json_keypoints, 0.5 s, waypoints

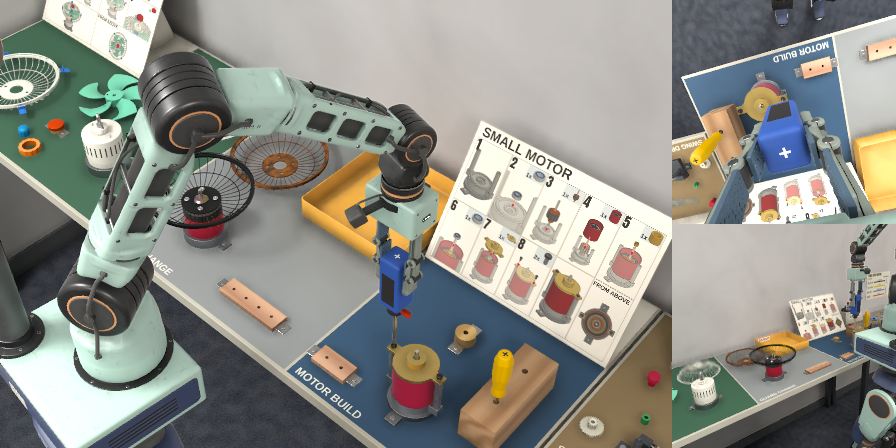R 431 -173 293, -1 0 -100, -11 99 1, 41. Base. Camera -315 -905 1418, 46 55 -70, 76 -65 -1
{"arm": {"points": [432.2, -173.2, 413.2, 433.9, -203.0, 293.1, 427.1, -142.4, 293.4]}, "base": [0.0, 0.0, 0.000]}

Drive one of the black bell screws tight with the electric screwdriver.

{"arm": {"points": [431.8, -173.1, 403.1, 433.3, -198.2, 283.0, 427.6, -147.0, 283.3]}, "base": [0.0, 0.2, 0.000]}
